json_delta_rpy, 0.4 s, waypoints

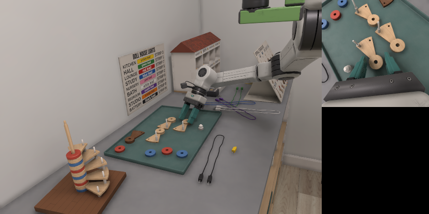R 801 -218 32, 25 55 -80, 91 -43 0, 52. Base. Camera 351 672 509, 51 -77 -38, -85 -51 -10

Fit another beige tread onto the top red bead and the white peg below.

{"arm": {"position": {"x": 0.1, "y": -0.3, "z": 0.0}, "rotation": {"roll": -0.1, "pitch": -0.1, "yaw": 0.2}, "grip": 0.33}, "base": {"forward": 0.0, "left": -0.2, "turn_left": 0.0}}
